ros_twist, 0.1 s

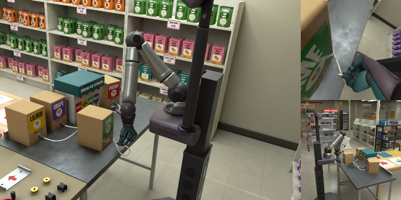R 286 180 44, 16 41 -90, -9 -90 -43, 11, tips 14 33 124, 24 59 126, 6 61 124, -10 42 56, -22 42 51. Base. Camera -364 1262 885, 38 -83 -41, -89 -45 9

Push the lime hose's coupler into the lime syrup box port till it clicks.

twist: {linear: {x: 0.000, y: 0.000, z: 0.000}, angular: {x: 0.00, y: 0.00, z: 0.00}}
gripper: {position: 0.000}
thumb: {thumb_x: 0.000, thumb_y: 0.000, thumb_z: 0.000}
index: {index_x: 0.000, index_y: 0.000, index_z: 0.000}
middle: {middle_x: 0.000, middle_y: 0.000, middle_z: 0.000}
ring: {ring_x: 0.000, ring_y: 0.000, ring_z: 0.000}
little: {little_x: 0.000, little_y: 0.000, little_z: 0.000}
cmd_vel: {linear: {x: 0.000, y: 0.000}, angular: {z: 0.00}}
